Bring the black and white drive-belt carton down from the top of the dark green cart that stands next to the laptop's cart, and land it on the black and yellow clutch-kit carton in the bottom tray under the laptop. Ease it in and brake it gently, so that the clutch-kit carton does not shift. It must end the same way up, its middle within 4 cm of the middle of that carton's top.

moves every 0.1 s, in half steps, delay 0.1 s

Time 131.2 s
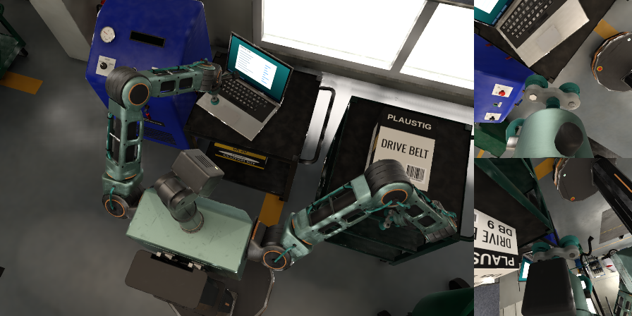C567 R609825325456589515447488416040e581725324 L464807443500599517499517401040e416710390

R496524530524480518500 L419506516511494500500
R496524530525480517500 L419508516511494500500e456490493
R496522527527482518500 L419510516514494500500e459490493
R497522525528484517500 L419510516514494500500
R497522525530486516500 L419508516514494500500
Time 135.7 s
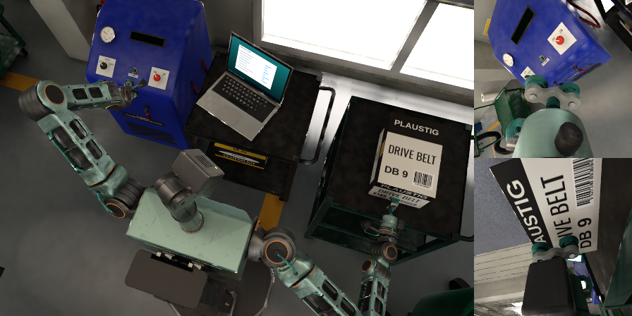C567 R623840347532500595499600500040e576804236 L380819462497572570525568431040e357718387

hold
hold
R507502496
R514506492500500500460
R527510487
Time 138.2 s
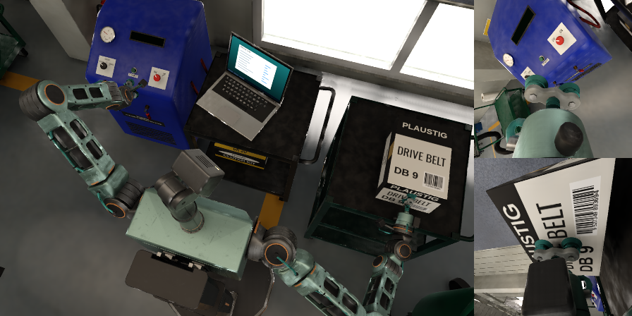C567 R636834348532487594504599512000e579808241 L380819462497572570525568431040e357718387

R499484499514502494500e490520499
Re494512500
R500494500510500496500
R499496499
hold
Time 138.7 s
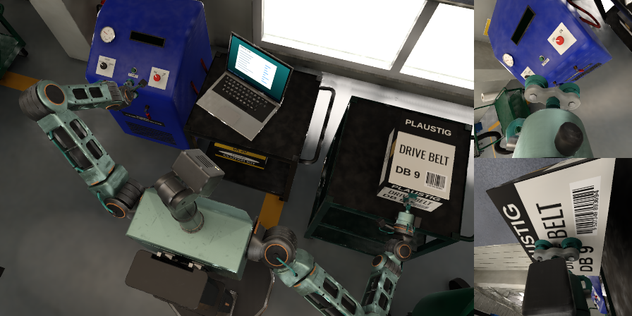C567 R636831348532481593506598517000e578810241 L380819462497572570525568431040e357718387

R497496500508500497500
hold
R497496497508498497500
R493496493e492504492
R486496486507494499500e490494484
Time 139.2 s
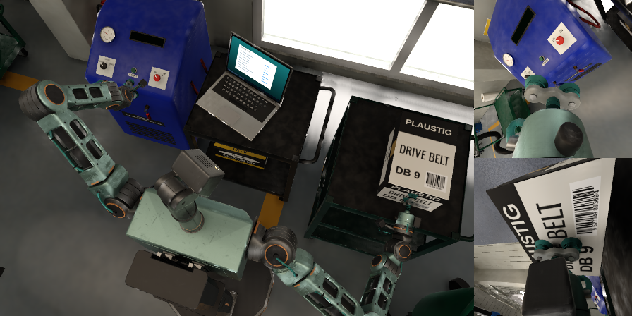C567 R635831347532480593507598518000e578810241 L380819462497572570525568431040e357718387

R477494477506490497500e484494479
R469494472506486497500e479490470
R460494469504484499500e479486470
R452492472504478499500e480480469
R443490475503472497500e482478470
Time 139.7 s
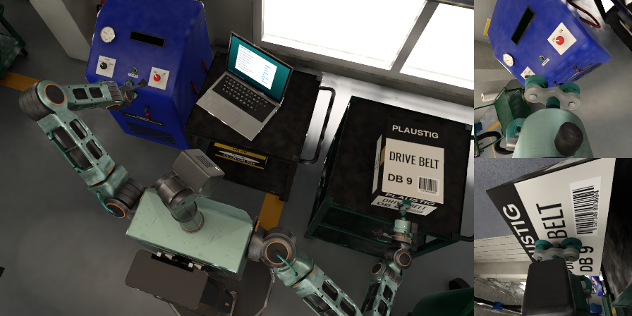C567 R628831341521483596504599516000e575804235 L380819462497572570525568431040e357718387

R436488482503470497500e486480477
R431488490504468499500e492478483
R426488497504466499500e497480489
R425486504506466497500e503480494
R424488509504466499500e508482500
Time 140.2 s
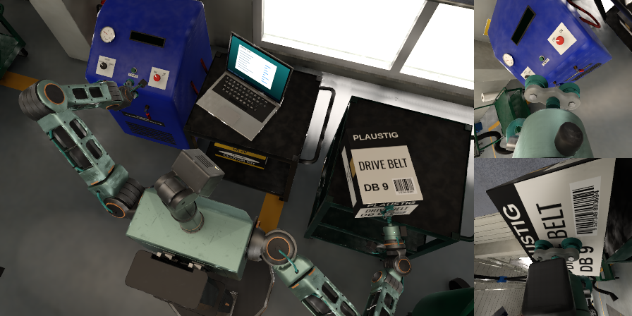C567 R611829337491488599500599512000e574794231 L380819461497572570525568431040e357717387

R422488513504464499500e513484504
R418492517506464500500e518488510
R417492521506464500500e521488518 Le497504494
R414496524504464501500e527492524
R408498527506464503500e530492533 Le499502496
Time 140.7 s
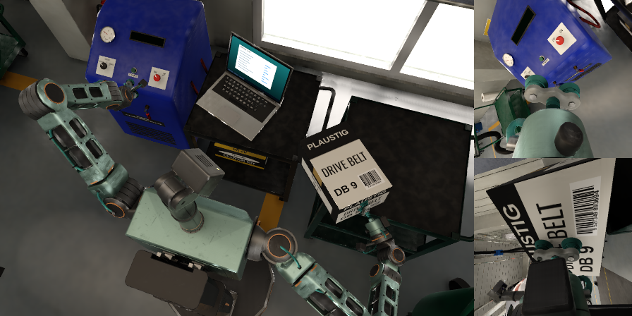C567 R592827340461491592498600509000e579786235 L380819461497572570525568431040e356718387

R404502531507466501500e535496541 Le501502496
R400512533506466503500e538504549 Le501504496
R397514533507466504500
R395522531506470506500
R395528531506474506500
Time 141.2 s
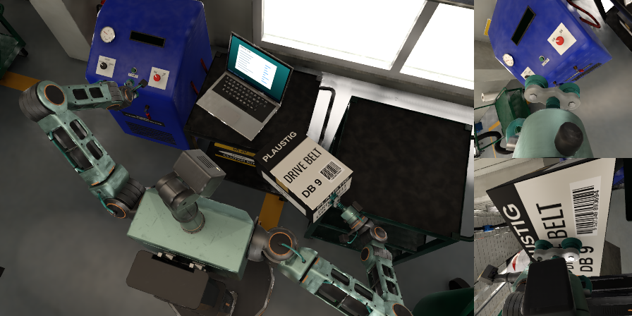C567 R565830348431493572497600507000e590784248 L380819461497572570524568431040e356718386

R394536530506476506500
R394542527507480507500
R394548524506484508500
R395556520504488507500e524540657
R400564516504492507500e504564637
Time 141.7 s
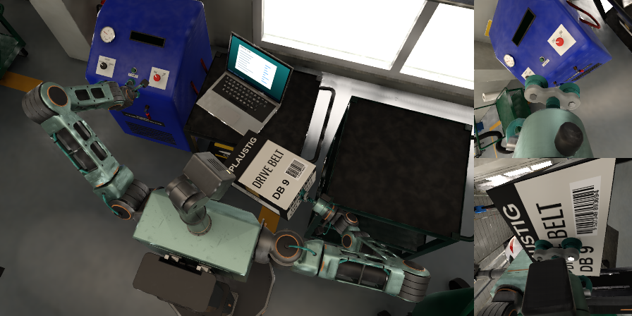C567 R540841355419490557494599509000e603786280 L382818461497571570524568431040e353720386

R405566510507496510500
R412568506506498511500
R425568504504502510500
R441562500506504508500
R453556496506506511500
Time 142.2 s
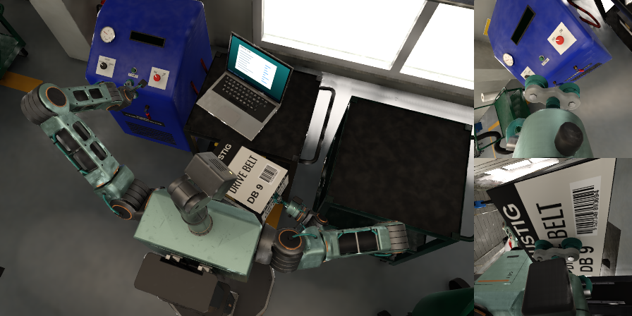C567 R517860357418487555491599510000e599807311 L380819462497572570525568431040e351721386

R466548494506506511500
R479540493507506510500
R490532493506504508500
R494524492506502508500
R496514496506502508500
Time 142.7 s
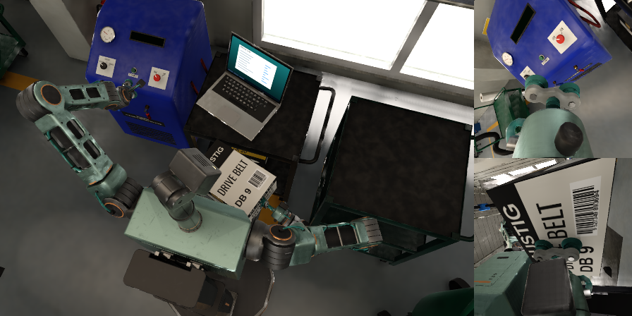C567 R507873357421483559489599513000e591824315 L379820462497572570525568431040e356718386

R492504500 L496502501
hold
hold
R493496501
hold
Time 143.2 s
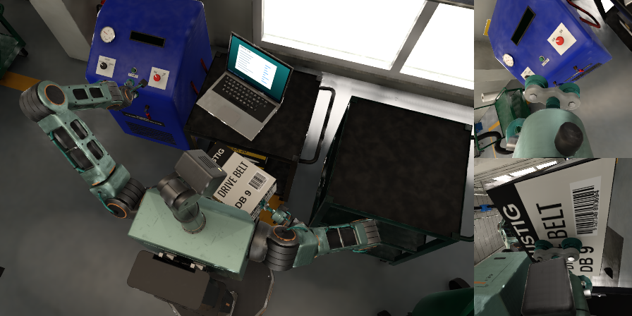C567 R506875356422482560488598513000e589826315 L380819462497572570524568431040e355718387

R503498500504500510500 L506498497
R504504499503500511500e497516492 L506504497e501506499
R499510499e499522493 L500514500e500516497
R496518501506502508500e497528497 L496524501e499522499
R494524503e494536500 L494530503e500528500
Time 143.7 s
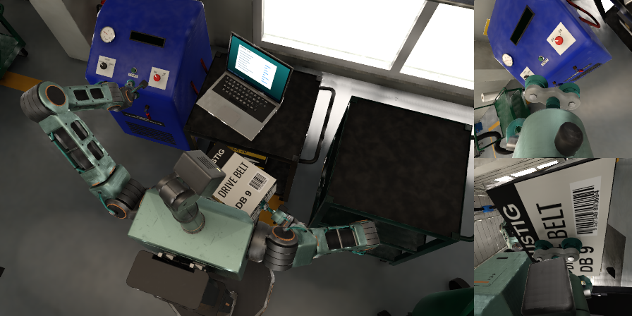C567 R507876356422482560486598512000e589828314 L381820461497572570524568431040e356720387

R496532501504500510500e497540500 L496538501e500534500
R497540500e499544499 L499542499e500542500
R500546500e496550499 L501546499e499546501
R500552500e493554499 L500554500e499550507
R497548500e494550500 L497552500e500548506
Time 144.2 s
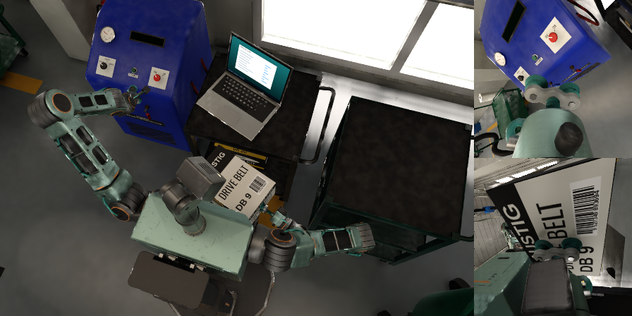C567 R506886356422481560485598512000e588840314 L380830462497572570525568431040e356730387

R496544501e497546500 L497546500e499544501
R497540500e499544499 L499542499e500542500
R497538500e499544499 L501542499e500542500
R497538500e500544500 L500542500e500542500
R499540501e500544500 L497542500e499542499
